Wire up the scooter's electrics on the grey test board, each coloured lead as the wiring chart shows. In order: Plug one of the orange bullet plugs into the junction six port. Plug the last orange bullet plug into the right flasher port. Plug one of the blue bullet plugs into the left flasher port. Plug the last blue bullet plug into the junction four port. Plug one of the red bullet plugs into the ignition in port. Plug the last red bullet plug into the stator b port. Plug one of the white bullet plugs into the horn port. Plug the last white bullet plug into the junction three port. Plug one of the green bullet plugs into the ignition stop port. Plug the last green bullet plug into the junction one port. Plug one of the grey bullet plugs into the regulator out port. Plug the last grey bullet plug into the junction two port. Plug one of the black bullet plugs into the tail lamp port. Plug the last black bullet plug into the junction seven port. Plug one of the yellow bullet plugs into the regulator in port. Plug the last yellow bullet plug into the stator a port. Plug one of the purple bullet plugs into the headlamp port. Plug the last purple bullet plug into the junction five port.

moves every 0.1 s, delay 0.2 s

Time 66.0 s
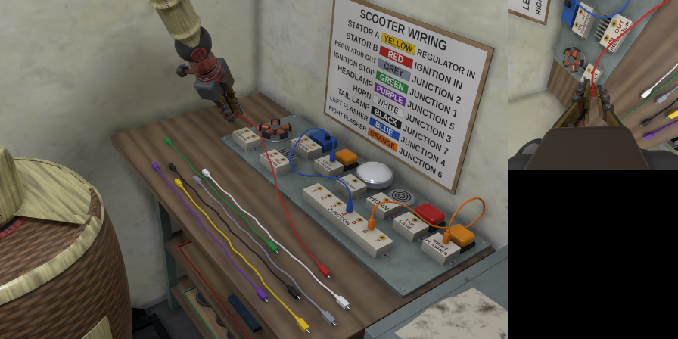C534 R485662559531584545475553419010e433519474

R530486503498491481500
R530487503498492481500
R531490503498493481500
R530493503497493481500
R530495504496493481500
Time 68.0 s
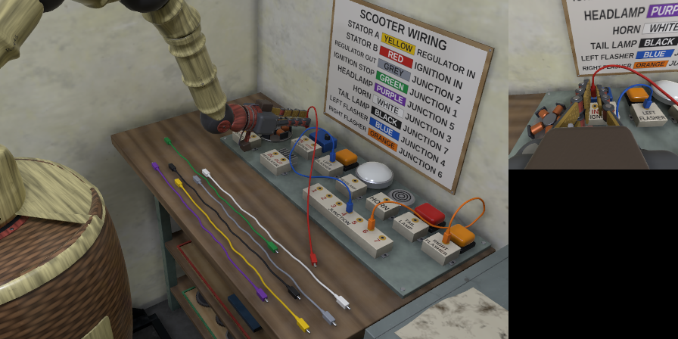C534 R530674568580531551554501416010e447561489

hold
R500499499
R500504499
R500511498501500500500
R500515498
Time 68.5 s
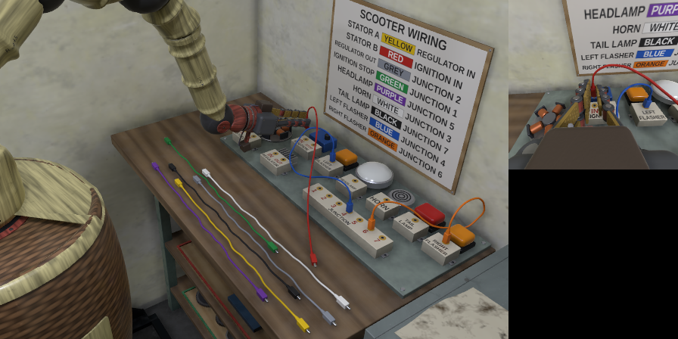C534 R530674568580531551554501416010e447562489

R500513498
R500508498
R499505498501500501500
R499505498
R499508498
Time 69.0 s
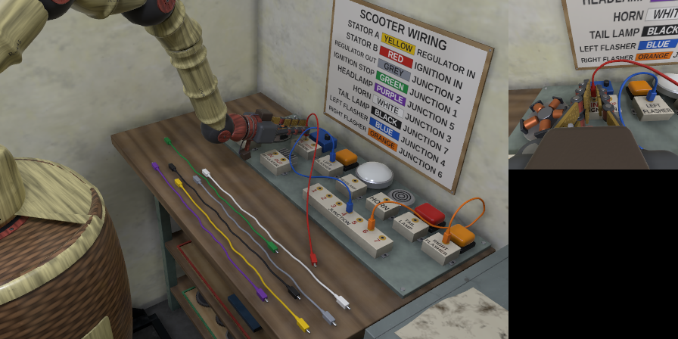C534 R530681568580531552554502416010e448568490

R498512498
R498516497
R498516497
R498513497
R498507497
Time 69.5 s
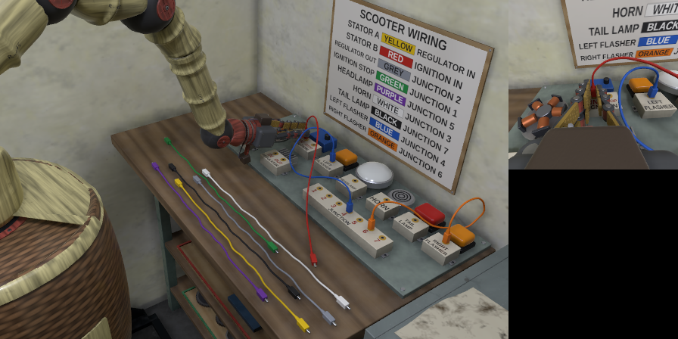C534 R530684568581529552553503416011e448572490

R499500498
R500496498498499502500
hold
R499496498
hold
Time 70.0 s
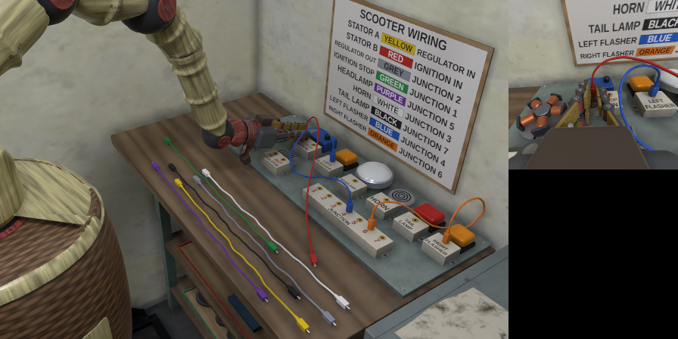C534 R531684568580531552554502416010e448570490

hold
R499499498
R499501498500500500510
hold
hold
